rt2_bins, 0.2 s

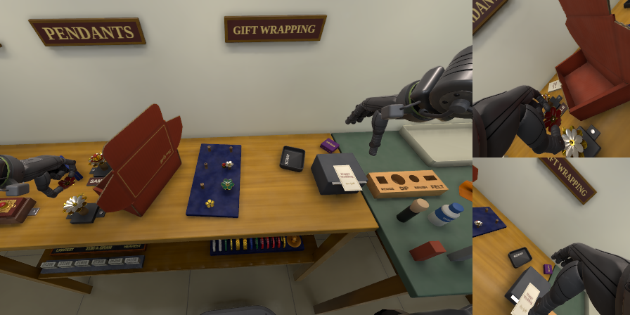R 434 -311 258, 0 0 -100, 100 0 0, 81, tips 13 -10 103, 18 89 104, 3 90 105, -11 90 102, -24 88 86. L 450 385 136, 0 -1 -100, -97 23 0, 17, tips 14 -19 90, 14 -60 92, 5 -37 58, -9 -34 51, -18 -34 46. Base. Camera 130 -7 563, 65 -6 -76, -9 -100 0

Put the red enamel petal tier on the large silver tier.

0 128 128 128 128 128 128 0 128 128 128 128 128 128 128 128 128 128 128 128 128 128 128 124 136 109 127 128 125 213 128 128 128 128 128 128 128 128 128 128 128 128 128 128 128 128 128 128
